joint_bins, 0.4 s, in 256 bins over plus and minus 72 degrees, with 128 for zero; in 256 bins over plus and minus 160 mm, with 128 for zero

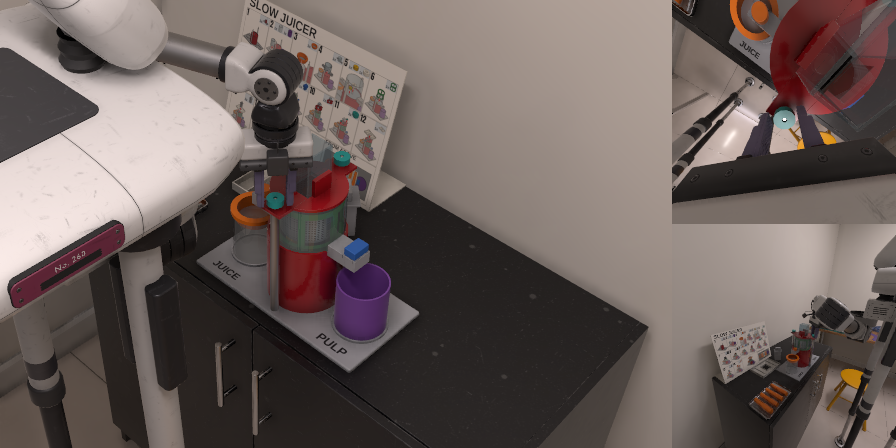R joints -80 109 64 145 58 88 -119, 486 -1 265, 0 0 -100, 77 -64 0, 35. Torso joints 671. Base. Camera -380 -844 1267, 58 48 -66, 67 -74 5

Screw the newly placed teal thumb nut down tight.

127 130 129 128 127 125 95 52 129 128 128 128
